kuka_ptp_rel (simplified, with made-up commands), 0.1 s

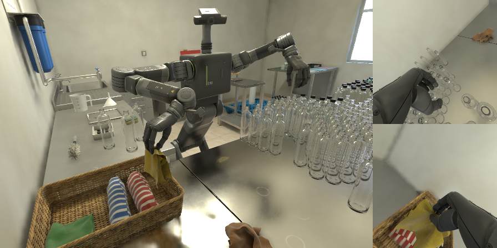R joints 105 80 -117 115 35 -106 114, 373 -560 261, 1 -37 -93, 14 -92 37, 0, tips 18 45 122, 20 60 126, 4 56 126, -12 51 122, -27 53 109. L joints 127 55 -109 119 85 -65 52, 440 180 393, 0 0 -100, -96 27 0, 31, tips 15 -24 124, 21 -70 125, 4 -70 125, -12 -71 121, -27 -72 110. Torso joints 362. Base. Camera 946 -806 604, -77 51 -38, 57 82 -4

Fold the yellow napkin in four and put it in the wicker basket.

R: PTP_REL {A1 -0.65, A2 1.29, A3 -0.12, A4 -0.84, A5 -1.87, A6 0.05, A7 -0.45}
L: GRIP(31.1)
